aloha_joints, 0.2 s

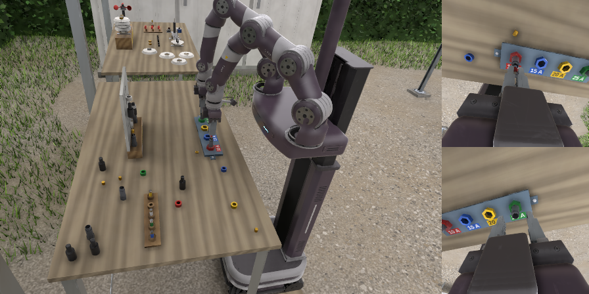R joints 33 27 27 116 1 10 -29, 316 -353 91, 0 0 -100, -8 -100 0, 47. L joints -50 35 22 96 -1 26 50, 317 -113 105, 0 0 -100, 0 -100 0, 9. Torso joints 806. Base. Camera 563 940 815, -22 -78 -59, -97 21 8
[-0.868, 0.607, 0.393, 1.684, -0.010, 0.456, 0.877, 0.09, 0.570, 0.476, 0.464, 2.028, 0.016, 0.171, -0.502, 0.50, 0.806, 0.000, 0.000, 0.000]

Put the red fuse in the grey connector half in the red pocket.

[-0.868, 0.627, 0.404, 1.675, -0.006, 0.429, 0.873, 0.01, 0.570, 0.476, 0.464, 2.028, 0.016, 0.171, -0.502, 0.50, 0.806, 0.000, 0.000, 0.000]
